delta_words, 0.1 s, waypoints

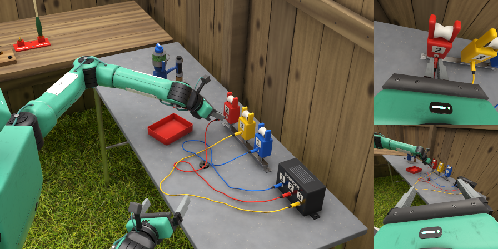R -56 943 995, 34 7 94, 88 -37 -29, 110. L 120 1074 1591, 70 64 31, 42 -1 -91, 10. Base. Camera 1153, 0 57 82, 100 0 0

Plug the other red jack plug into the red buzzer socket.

R right 0 tipaway 0 L right 17 away 8 tipaway 0 close 10 B500500500
